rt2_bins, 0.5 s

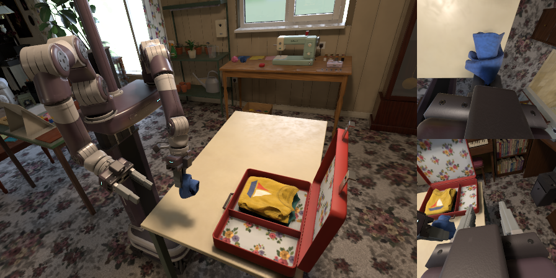R 409 -395 290, 90 -1 -43, -1 -100 1, 50. L 413 -225 172, 0 -25 -97, 0 -97 25, 13. Base. Camera 854 -727 770, -42 73 -54, 89 44 -11

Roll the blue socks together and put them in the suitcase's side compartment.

0 127 128 128 128 127 128 118 127 128 129 128 129 128 226 176 128 128
